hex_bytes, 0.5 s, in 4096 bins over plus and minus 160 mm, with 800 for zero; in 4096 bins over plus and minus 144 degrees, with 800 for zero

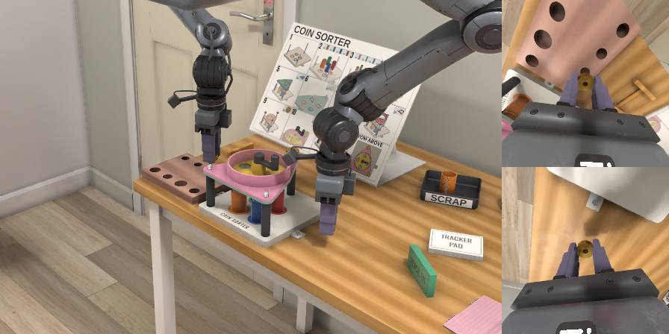R 168 729 1220, 0 100 0, 23 0 97, 28. L -82 720 1524, 0 100 0, 28 0 96, 28. Base. Camera 770, 1 44 90, 100 -2 0

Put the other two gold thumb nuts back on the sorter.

90A7F63A98027FD73FFFF76B6143F27FE8027CAFFA800800800
